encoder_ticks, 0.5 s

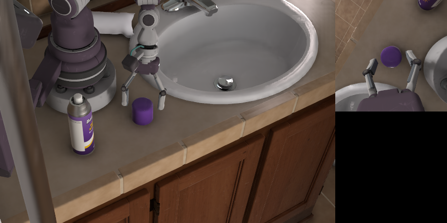R joints 8 34 28 144 36 7 95, 163 -46 43, 4 -36 -93, -99 -12 0, 65. Camera 361 -827 881, -12 67 -73, 97 23 5
2145,2437,2367,3687,2462,2128,3131,65

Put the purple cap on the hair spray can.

2147,2512,2337,3670,2473,2061,3123,25
